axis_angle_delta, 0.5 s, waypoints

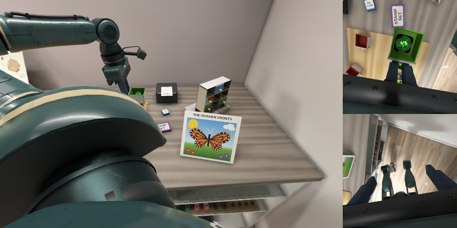R 403 -106 351, 0 0 -100, 0 -100 0, 110. L 192 538 208, 9 -6 -99, -55 -83 0, 10. Base. Head 57 40. Camera 76 71 504, 42 64 -65, 84 -55 0

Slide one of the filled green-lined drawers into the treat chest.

right position: 0.0 0.0 0.0
left position: 8.9 -4.7 2.0; rotation: -0.02 -0.02 1.00 19.5; gripper: 0.0
base: -0.1 0.0 0.0
head: -0.1 0.0
